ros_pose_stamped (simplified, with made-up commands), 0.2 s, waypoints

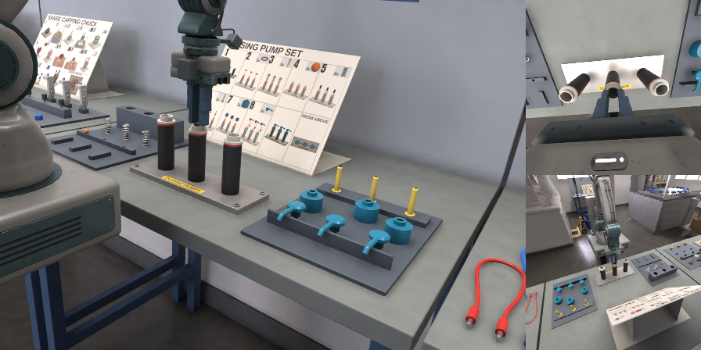R 413 -53 134, 0 0 -100, -2 -100 0, 16. Base. Camera -199 -610 339, 78 51 -36, 57 -82 8
pose: {position: {x: 0.4134, y: -0.0531, z: 0.1335}, orientation: {x: -1.000, y: 0.009, z: 0.000, w: 0.001}}
gripper: {position: 0.0164}
base: {forward: 0.0000, left: 0.0000, turn_left: 0.000}

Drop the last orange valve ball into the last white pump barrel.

pose: {position: {x: 0.4139, y: -0.0379, z: 0.1546}, orientation: {x: -1.000, y: 0.009, z: 0.000, w: 0.001}}
gripper: {position: 0.0251}
